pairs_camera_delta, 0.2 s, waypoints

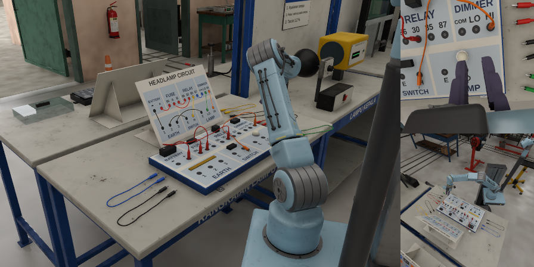R 270 -142 1479, -39 64 66, 65 -31 69, 18. Base. Camera 666, 0 -90 -43

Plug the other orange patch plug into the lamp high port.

position x=-25 y=+8 z=-26 rotation rx=-8.5 ry=+11.4 rz=-4.5 grip=+5 | base forward=+0 left=+0 turn_left=+0.0
